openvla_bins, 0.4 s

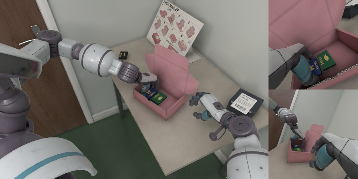R 274 87 907, -26 24 93, -18 -96 20, 27, tips 21 34 153, 30 82 154, 6 82 154. L 88 17 1134, 9 67 73, -69 57 -44, 70, tips 22 -11 153, 30 -102 155, 6 -102 155. Base. Camera 864, -7 -69 -72

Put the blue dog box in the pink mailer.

128 128 128 128 128 128 58 128 128 128 128 128 128 128 128 128 128 128 128 128 128 128 179 128 138 128 128 118 128 128 119 128 128 128 128
